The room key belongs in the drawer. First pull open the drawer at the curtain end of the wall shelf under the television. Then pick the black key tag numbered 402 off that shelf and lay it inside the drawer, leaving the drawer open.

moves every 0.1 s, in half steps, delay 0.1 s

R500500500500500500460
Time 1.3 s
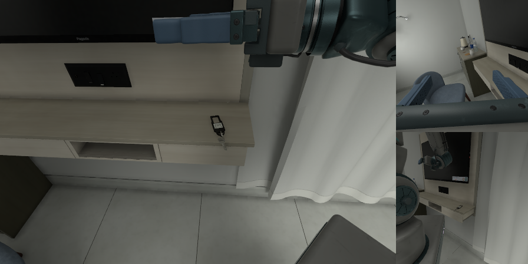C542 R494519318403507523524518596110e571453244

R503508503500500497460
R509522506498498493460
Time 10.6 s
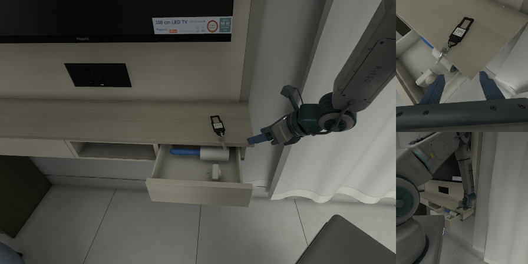C542 R541612367445571545571511569062e568487309

R429482570500538492500
R427488563498538490500
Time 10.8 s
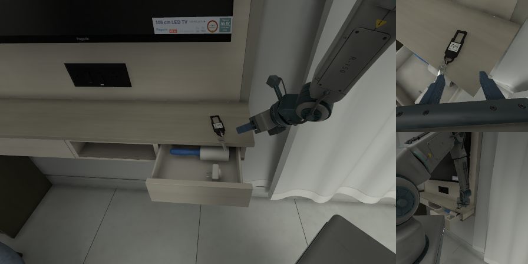C542 R535608375454572551580510559062e561486307

R432494556498538490500
R438500546500538489500e371530472
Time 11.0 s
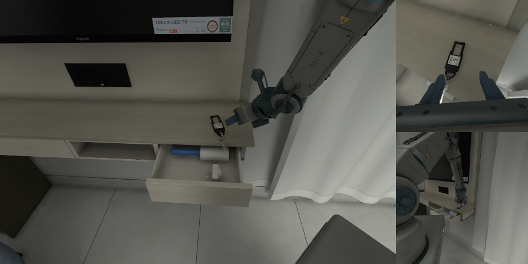C542 R526606384465574557589507545062e553487305

R450504538501536490500e369538465
R462504527501530493500e392538468
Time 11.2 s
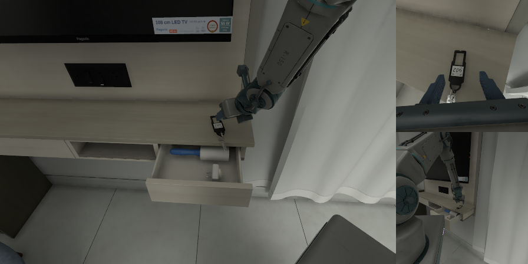C542 R521606387473576559593505536062e542489303

R480506517500522494500
R494504509501512496500
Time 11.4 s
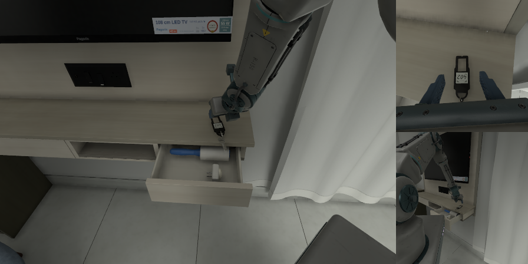C542 R515607391484576562598502522062e530493300

hold
R501500501501502499500
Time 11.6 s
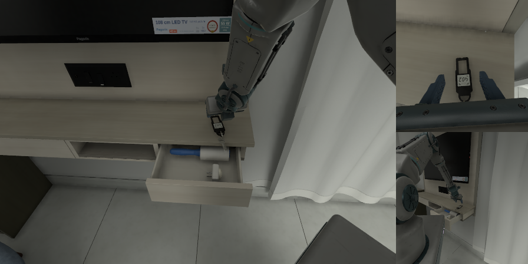C542 R514607392489577563599501517062e526495299

hold
hold
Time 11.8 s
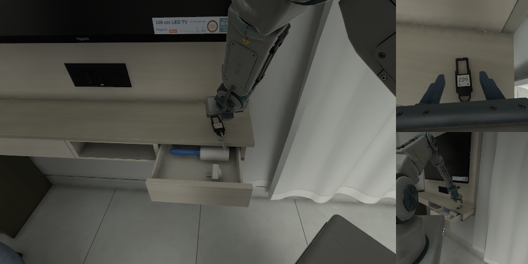C542 R515607392489576564599500516062e525496298

R501508504
R500520511
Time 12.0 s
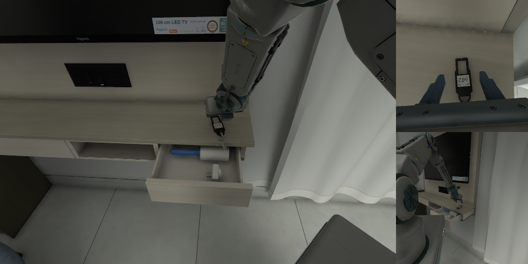C542 R515608392490576564599500516062e525496298

R497538520500498500500e490538521
R495550526e483550526
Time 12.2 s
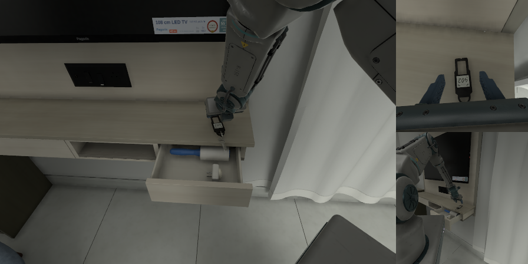C542 R515609393490576564599500516062e525497299

R498550523e479552522
R497542517e479546513
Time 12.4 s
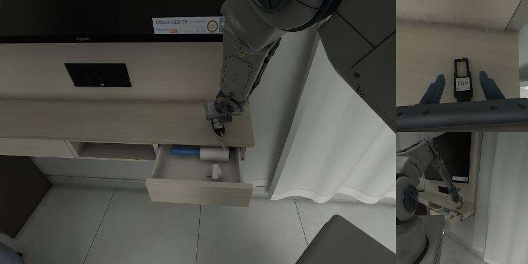C542 R514614396489577563599500517062e523502302

R499532507e482536507
R499524504e486526503
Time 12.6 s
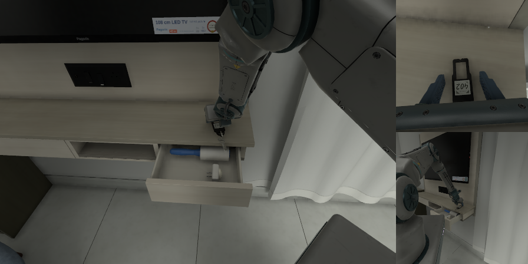C542 R514619398489577563599500517062e521507303

Re492514503
hold
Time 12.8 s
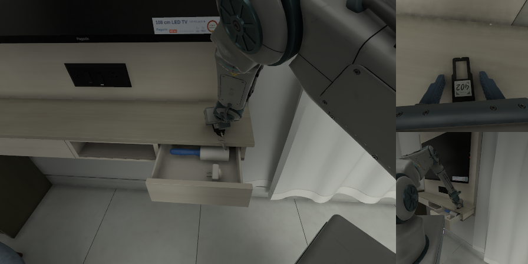C542 R514621398489577563599500517062e520509304

R500502500
hold
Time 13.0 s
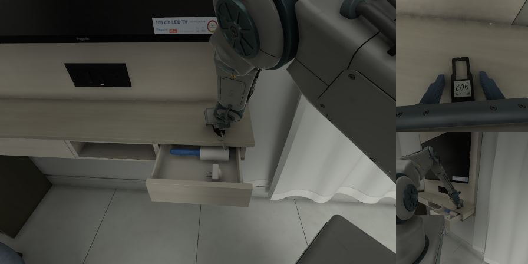C542 R514622398489576563599500517062e520510304

hold
R500502500499500499460
R500502500499500499460
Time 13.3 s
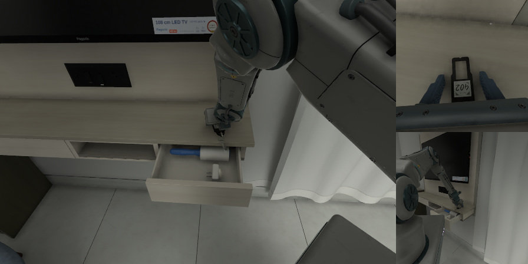C542 R514622398489576564599500517062e520510304

R504502501500500500460
R501502501500500500490
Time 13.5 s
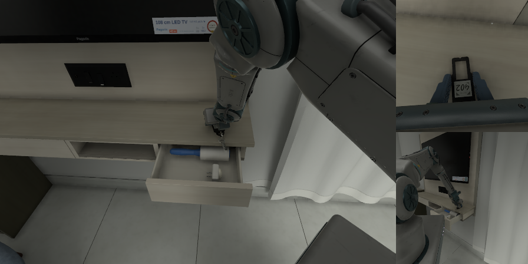C542 R513622398489577563598500517039e520510304

R500496500500500500490
R494484497500500500490e494490489
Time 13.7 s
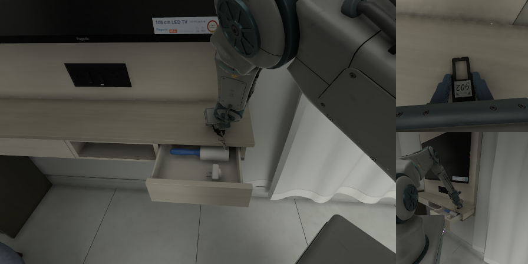C542 R514622398489577563598500517039e520510304

R484464490500494500500e500474483
R467446482501484499500e514452480
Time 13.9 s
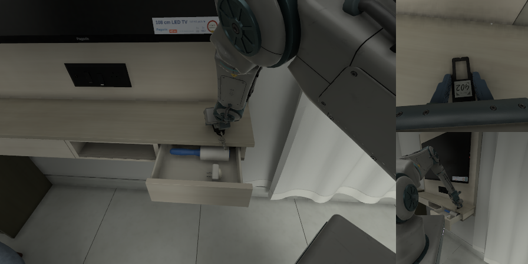C542 R513621398489577563598500517039e520509303

R454438475500472500500e531440485
R446442470500464500500e545438491
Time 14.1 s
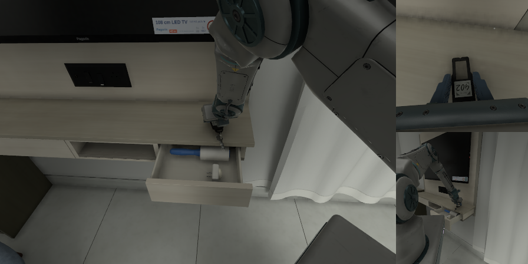C542 R510616397486576563598500522039e520505301

R440452467499460499500e549448498
R440464467499458499500e550460504
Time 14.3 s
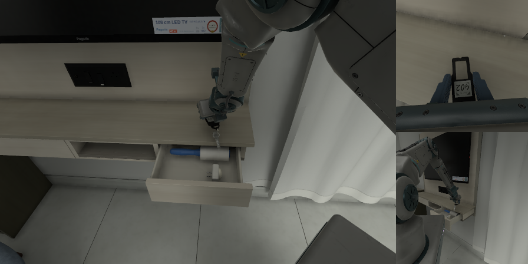C542 R505610394479576561594500533039e524499300

R440476467499458501500e544474509
R443490467499458501500
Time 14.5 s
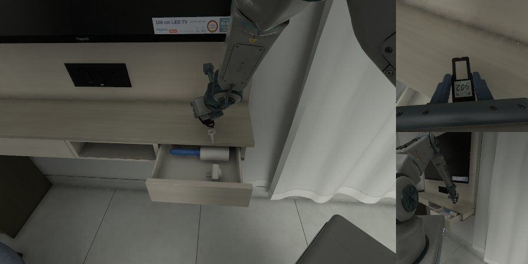C542 R499606391471577557589499546039e529495300

R444498465499458501500
R443502467500458500500
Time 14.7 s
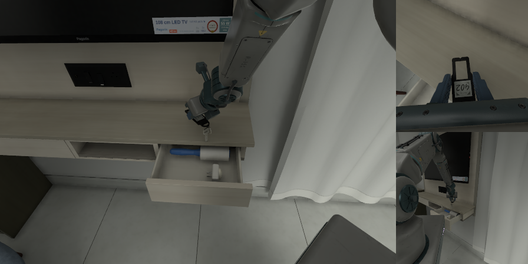C542 R493604387463577552581500559039e533493301

R443502464500458500500
R443504464500460500500
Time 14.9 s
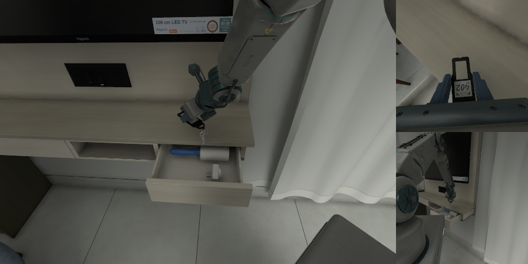C542 R489604385457577547574500567039e535493303

R444504465499460501500
R444504465499458501500
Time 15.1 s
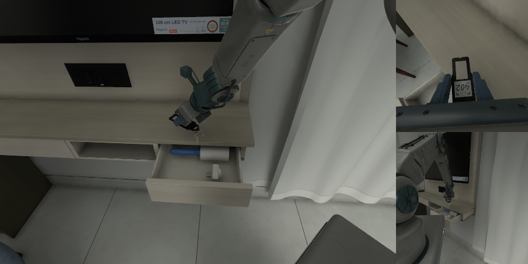C542 R483605381451577541564499577039e536494304

R441506463500458500500
R437510458500458500500
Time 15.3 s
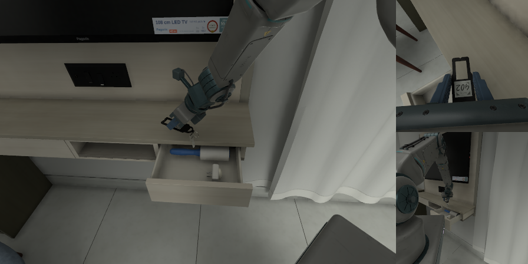C542 R476605377444577531549500587039e535495305

R434520456500462500500
R433530457500468500500
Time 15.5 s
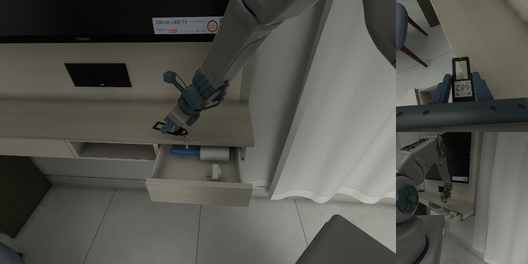C542 R472606374441577525539500592039e533497305

R440530464500476500500
R456524474500484500500
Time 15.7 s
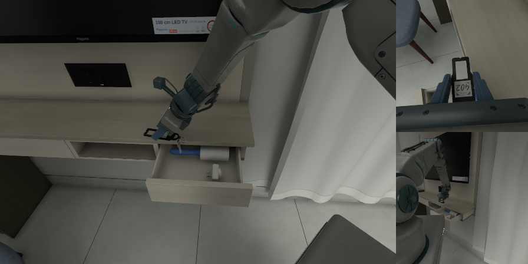C542 R464609369438577516525500597039e530501306

R476516485500492500500
hold
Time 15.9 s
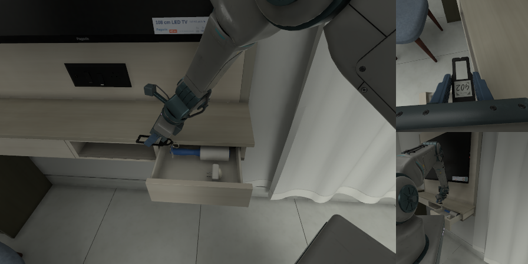C542 R458612366437577512519500598039e528504306

hold
hold
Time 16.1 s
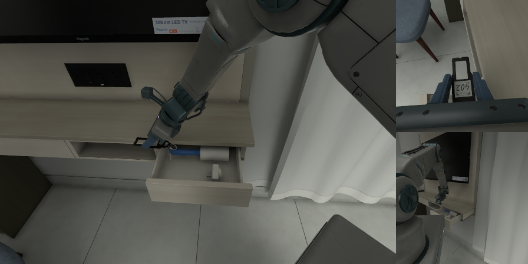C542 R457613365437577511517500598039e527504306

hold
hold
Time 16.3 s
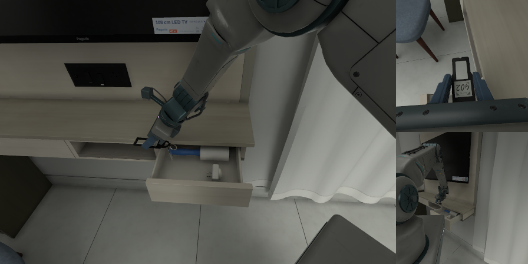C542 R457613365437577511517500598039e527504306

hold
hold
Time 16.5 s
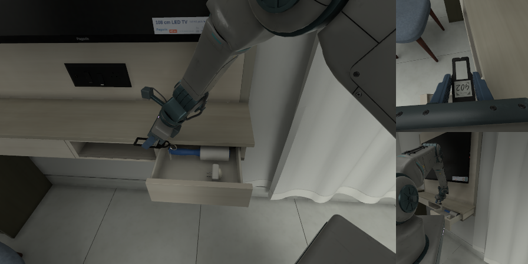C542 R457613365437577511518500598039e527504306

hold
hold
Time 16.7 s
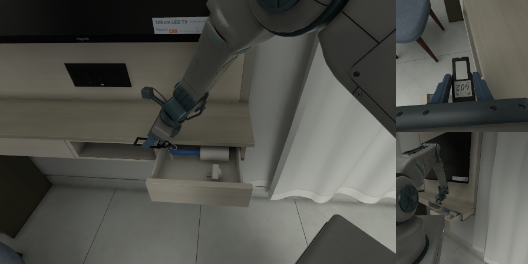C542 R457612365437577511518500598039e527504306

hold
hold
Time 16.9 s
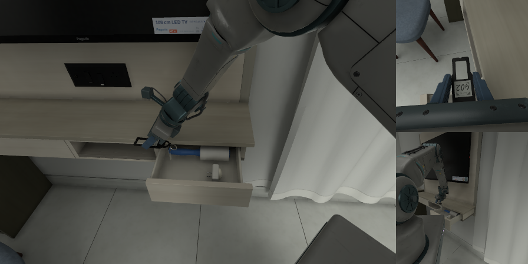C542 R457612365437577511518500598039e527504306

hold
hold
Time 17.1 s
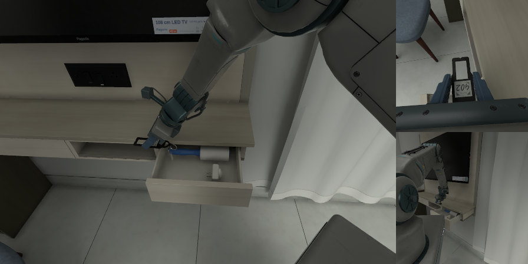C542 R457612365437577511518500598039e527504306

hold
hold
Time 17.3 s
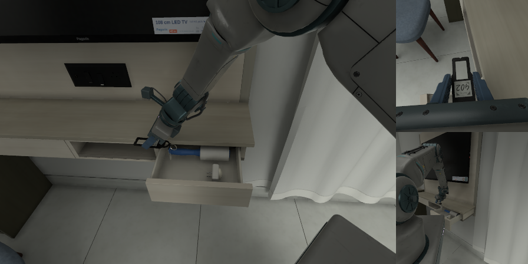C542 R457612365437577511518500598039e527504306

hold
hold
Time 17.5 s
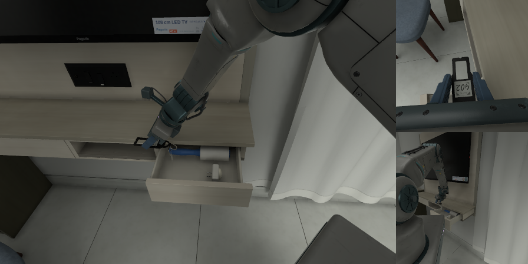C542 R457612365437577511518500598039e527504306

hold
hold
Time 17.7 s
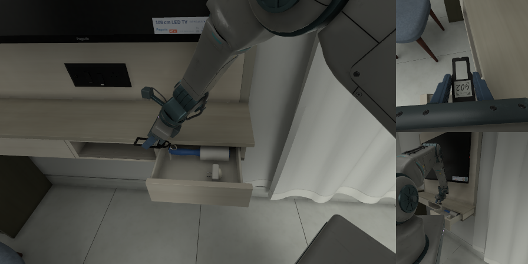C542 R457613365437577511518500598039e527504306

hold
hold
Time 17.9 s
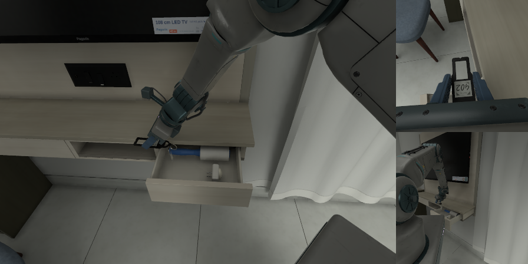C542 R457613365437577511518500598039e527504306

hold
R504508499500500503500
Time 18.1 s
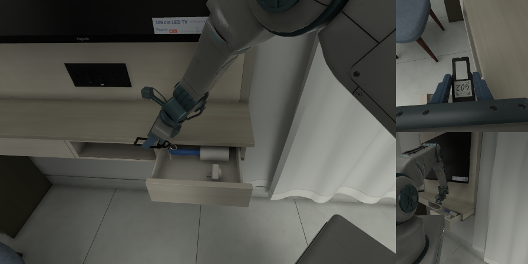C542 R457613365437577511518500598039e527504306

R508520497502500507500
R517540494502500513500
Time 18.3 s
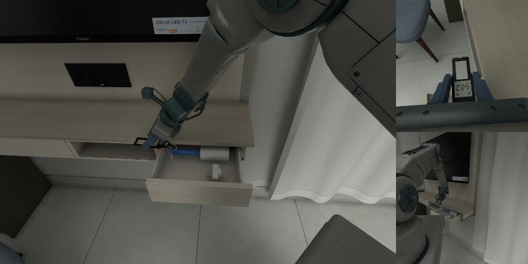C542 R457613365437576511518500598039e528505306

R522552491502500516500e540534542
R532552490503502514500
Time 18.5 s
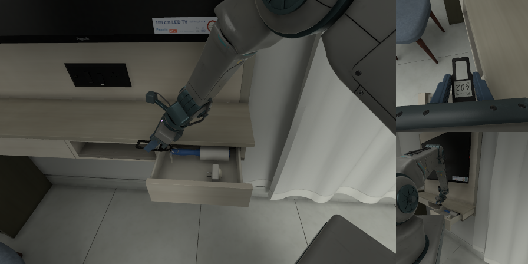C542 R459616364434574512518500598039e531507310

R538542490503502511500
R547528489
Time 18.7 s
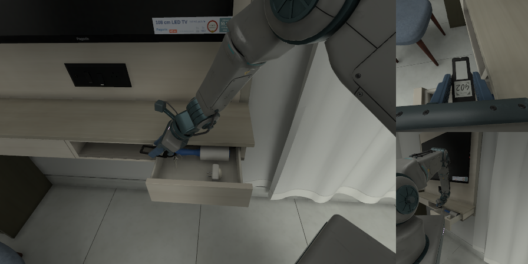C542 R462622363430570513518500598039e535510314

R549520489
R548516491
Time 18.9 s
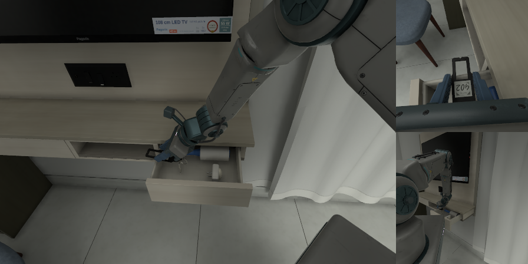C542 R466625362428568514519500598039e539512316

R548518491
R541526492499498496500
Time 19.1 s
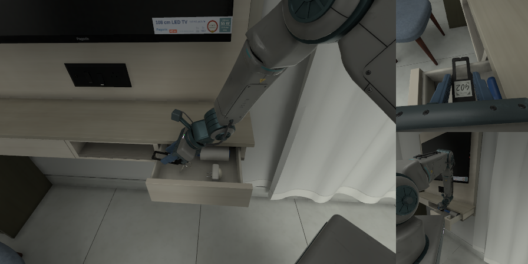C542 R470626362428568514519500598039e541511317

R531534494497498492500
R518542495497500489500
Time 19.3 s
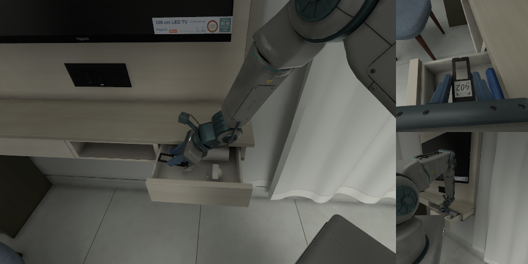C542 R474628361428568514519500598039e543512318

R511544497498502487500
R506542500498500487500
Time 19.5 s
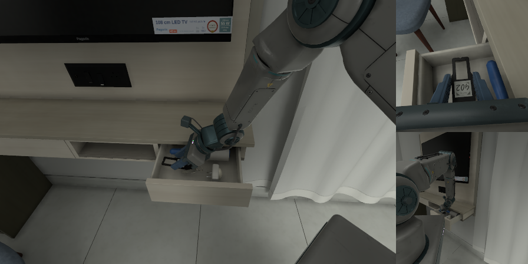C542 R477633360431572512518501598039e543514319

R503538500498500490500e477524500
R501532501500500494500
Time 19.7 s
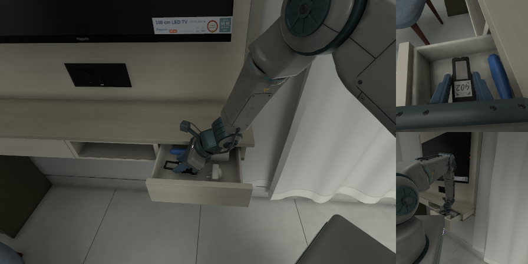C542 R478637360434575512518500598039e541516319

R500524500500500497500
R501514499
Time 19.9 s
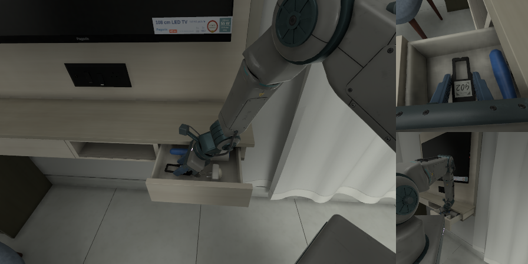C542 R478641360436576512518500598039e539518319

hold
hold
